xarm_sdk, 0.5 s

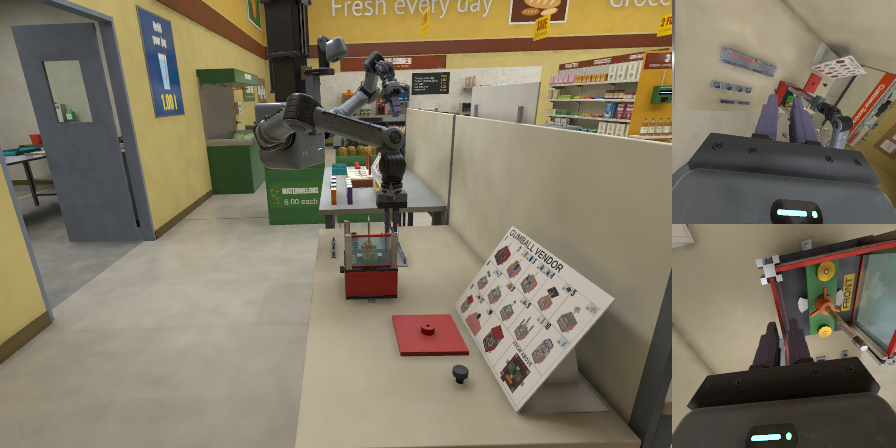R 545 -317 218, 0 0 -100, -90 -43 0, 16. L 405 192 566, 37 -43 -82, 53 -63 57, 20. Base. Camera 895 -1457 631, -41 85 -32, 90 43 -3
right.set_servo_cartesian([545.0, -316.8, 218.4, 179.8, 0.0, -64.6])
right.set_gripper_position(148)
left.set_servo_cartesian([405.0, 192.5, 566.0, 145.4, 0.1, 40.4])
left.set_gripper_position(184)
base.move(0.0, 0.0, 0.0)

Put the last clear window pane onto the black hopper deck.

right.set_servo_cartesian([535.2, -273.8, 261.0, 179.9, 0.1, -64.6])
left.set_servo_cartesian([405.0, 192.4, 566.1, 145.4, 0.1, 40.4])
base.move(-0.1, 0.1, 0.0)
